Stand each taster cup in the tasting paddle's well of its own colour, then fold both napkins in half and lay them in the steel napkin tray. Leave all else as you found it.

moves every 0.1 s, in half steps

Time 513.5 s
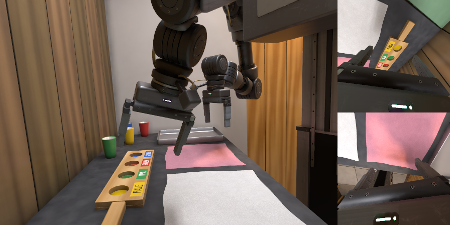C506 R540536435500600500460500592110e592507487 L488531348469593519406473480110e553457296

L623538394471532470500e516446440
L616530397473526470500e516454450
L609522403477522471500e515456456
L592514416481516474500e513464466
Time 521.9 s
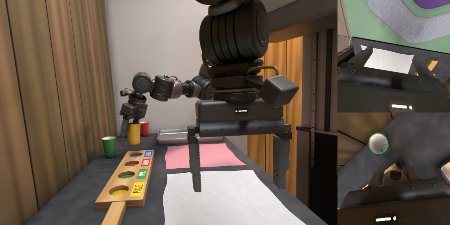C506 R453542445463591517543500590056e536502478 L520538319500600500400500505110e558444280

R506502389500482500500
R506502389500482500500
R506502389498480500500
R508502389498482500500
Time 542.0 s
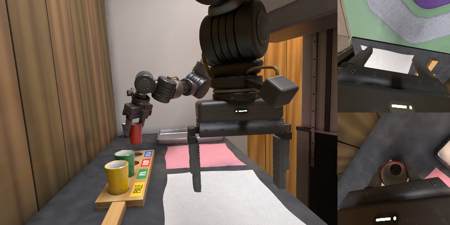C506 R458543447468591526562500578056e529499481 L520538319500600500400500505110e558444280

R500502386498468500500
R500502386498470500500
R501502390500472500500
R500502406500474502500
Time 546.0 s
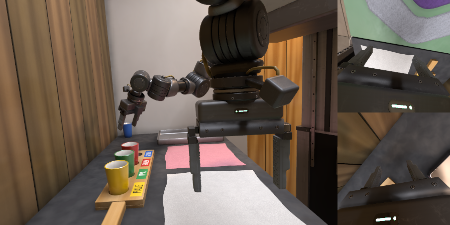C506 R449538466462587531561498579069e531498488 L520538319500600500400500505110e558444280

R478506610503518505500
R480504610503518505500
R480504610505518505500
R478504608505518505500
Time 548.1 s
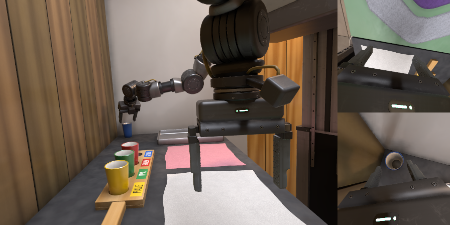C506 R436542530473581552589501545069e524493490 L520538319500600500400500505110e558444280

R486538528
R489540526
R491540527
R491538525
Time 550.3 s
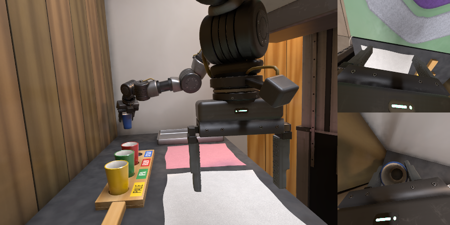C506 R434540528470581551587500550057e525493490 L520538319500600500400500505110e558444280

R524504391500470500500
R523506393500470500500
R525506395500468500500
R526506391500468500500
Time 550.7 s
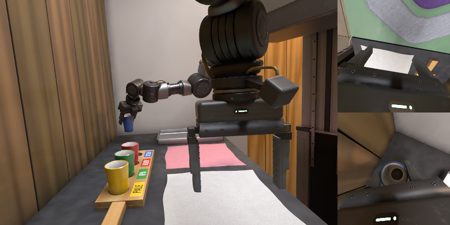C506 R438540509461580545576500565057e535499489 L520538319500600500400500505110e558444280

R526504389500468500500
R523504393500470500500
R524504391500470500500
R525504393500470500500
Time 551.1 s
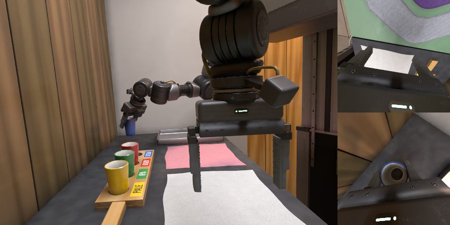C506 R444541484451580534558500581057e541502489 L520538319500600500400500505110e558444280

R525504393500470498500
R526504391498468498500
R526504391498468500500
R526504391500470500500e499502494
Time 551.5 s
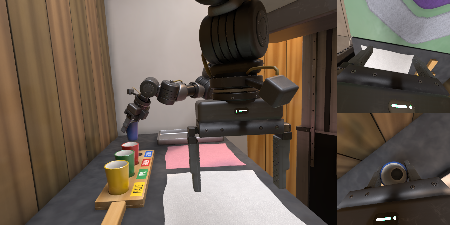C506 R449541465447581524542500591057e543503487 L520538319500600500400500505110e558444280

R526504391500470500500
R525502395500472500500
R523502405498474500500
R518502430500480500500
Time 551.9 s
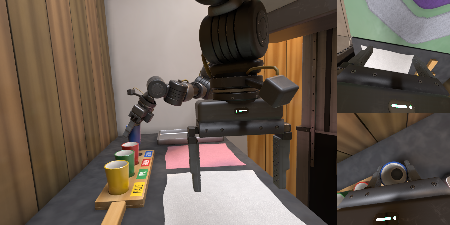C506 R455542441442581512520500598057e540503484 L520538319500600500400500505110e558444280

R509502465
hold
hold
hold
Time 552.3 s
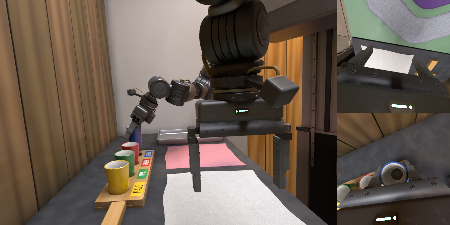C506 R456542436442581510516500599057e540503483 L520538319500600500400500505110e558444280

hold
hold
R500522498
R500542498
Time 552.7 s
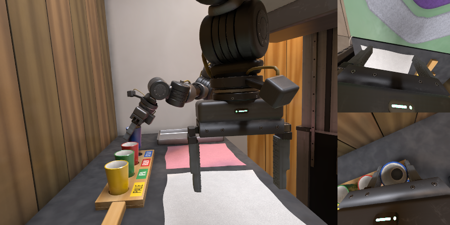C506 R456545436442581510516500599057e541504482 L520538319500600500400500505110e558444280

R500550498
R500542500
R502532500
R500520500
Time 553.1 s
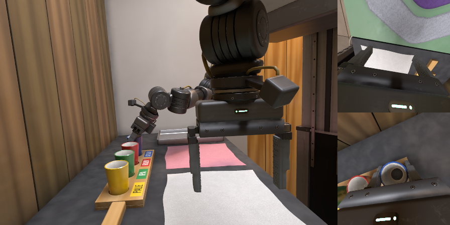C506 R456552436442581510516500599057e546506478 L520538319500600500400500505110e558444280

R500510500
hold
hold
hold
R502502500500500500512 L500502500500500500460
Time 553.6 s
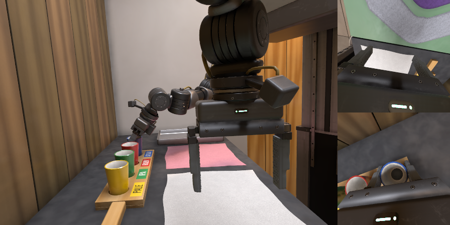C506 R456553436442581510516500599057e546506478 L520538319500600500400500505110e558444280

L500502500500500500460
L500502500500500500460
L502502500500500500460
L502502500500500500460
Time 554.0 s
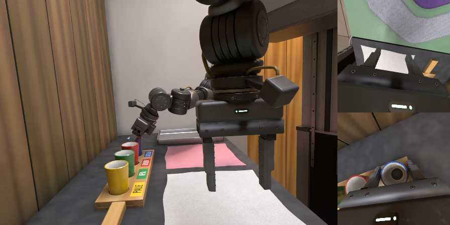C506 R456553436442581510516500599069e546506478 L520538319500600500400500505068e558444280

L500502500500500500467
hold
hold
R500490500
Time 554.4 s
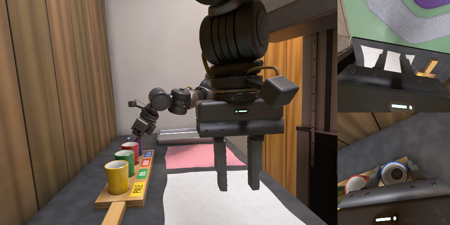C506 R456553436442581510516500599069e546506478 L520538319500600500400500505035e558444280

R502468500
R508442500
R519424496
R536424495500498500486
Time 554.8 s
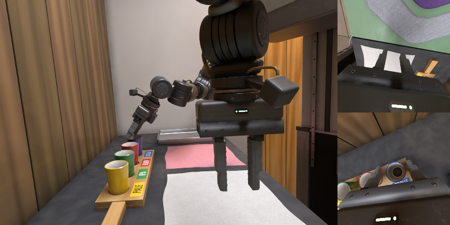C506 R459540436441580509516500599069e540503484 L520538319500600500400500505035e558444280

R560442496e397418596
R580460498498500500474e393398599
R591472504e403396578
R589478504500500498492e425414546
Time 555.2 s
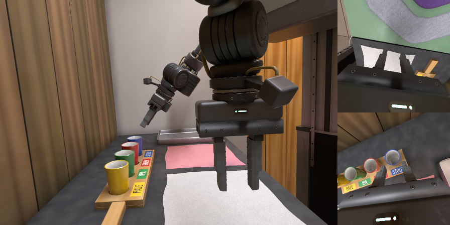C506 R474532435441580509516501599036e519484501 L520538320500600500400500505035e558444280

R575482503
R553488500
R527496499
R509500498
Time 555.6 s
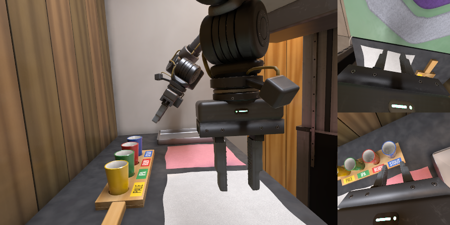C506 R483529436441580509515500599034e512475505 L520538319500600500400500505035e558444280

hold
hold
hold
R499502496502498500500
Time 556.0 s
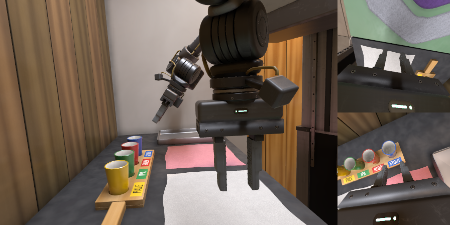C506 R483529436442581509515500599034e512475505 L520538319500600500400500505035e558444280

R498500481504486503500
R496498460507470504500
R494494436513452507500
R497492412520436510500
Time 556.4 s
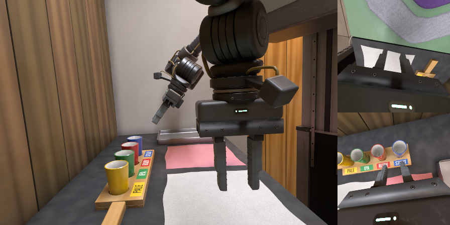C506 R482529428439579502497495600034e510476502 L520538319500600500400500505035e558444280

R502490388526418515500
R514488370531402518500
R528488359536388524500
R546490352541378531500
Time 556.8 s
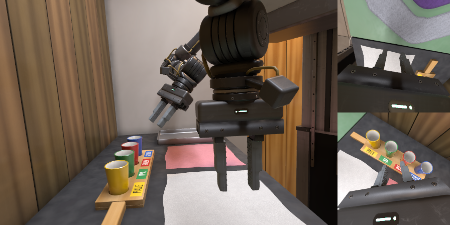C506 R485526400437572472433467566035e505476491 L520538319500600500400500505035e558444280

R565492350546366538500e458478424
R584498354550358545500e459476420
R602508376551356549500e467478420
R614518400553350553500e467470418
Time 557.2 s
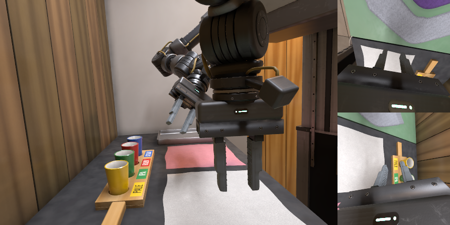C506 R503526372458571443430435471035e496471475 L520538319500600500400500505035e558444280

R616528431552348555500e467462418
R609536465551352553500e470454416
R595542496551354553500e472450417
R575542525551360549500e476446418
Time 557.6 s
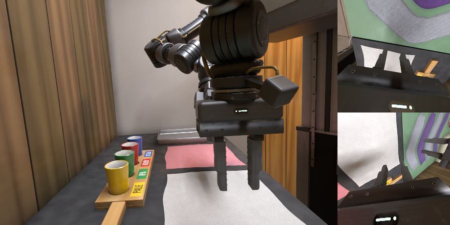C506 R523533366491582444520446418035e491463458 L520538319500600500400500505035e558444281

R551540549551368543500e481446423
R530532565549378538500e484444425
R510524573547390532500e489446433
R493514574544404525500e494450440
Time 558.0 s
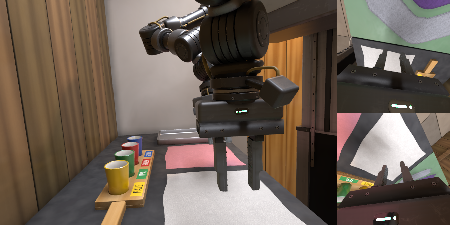C506 R528538379503596472587483453035e488452444 L520538319500600500400500505035e558444280

R482506570541420518500e496454448
R477502563536434513500e501464455
R478496549529450510500e501472465
R483496533521466506500e501480476
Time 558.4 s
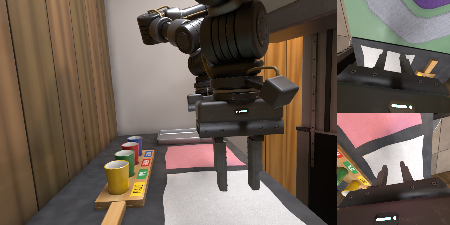C506 R524538390501600496600499492034e487445436 L520538319500600500400500505035e558444280

R492498519513482505500
R496500507
hold
hold
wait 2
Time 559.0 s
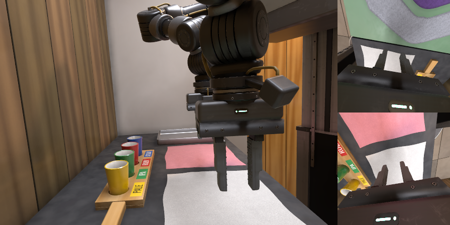C506 R523537392500600500600500497034e487443433 L520538319500600500400500505035e558444280

hold
R500500500e498500502 L500500500e498500498
Re496502501 Le499502496
Re496502501 Le499504496
Re496504499 Le499506496
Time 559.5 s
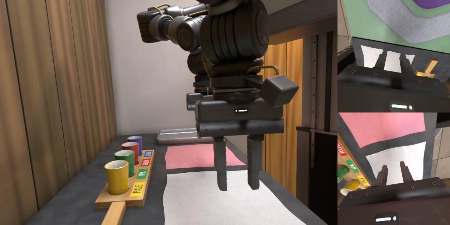C506 R523537392500600500600500497034e487444433 L520538319500600500400500505035e558444280

Re494504499 Le499508494
Re494504499 Le499510494
Re494504499 Le499510494
Re494506499 L500500500e499510494
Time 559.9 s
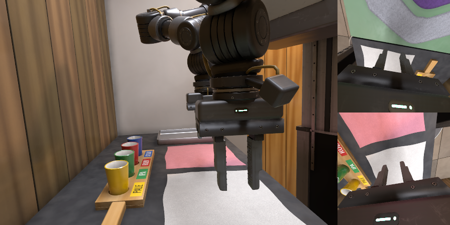C506 R523537392500600500600500497034e486445433 L520538319500600500400500505035e558446279

Re494506499 Le498512491
R502500500e492506498 L500500500e497514493
Re494506499 Le497516493
Re494506499 Le499514494
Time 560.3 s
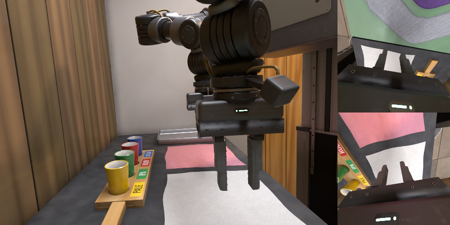C506 R523537392500600500600500497034e485447433 L520538319500600500400500505035e558450278

Re496506499 Le497514495
R500502500e496506499 Le499514496
Re496504501 Le499512496
Re496504501 Le499510496
